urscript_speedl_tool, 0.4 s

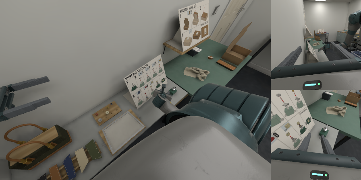R 246 721 535, 38 58 72, 89 0 -46, 44. L -356 341 262, 86 7 50, 51 -12 -85, 128. Camera 832, 0 80 60, 100 0 0

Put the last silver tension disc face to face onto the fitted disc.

speedl(in_tool([-0.106, -0.145, -0.154, 0.58, 0.00, -0.40]), a=5) # right
rq_move(167) # right
speedl(in_tool([0.000, 0.000, 0.000, 0.00, 0.00, 0.00]), a=5) # left
rq_move(0) # left
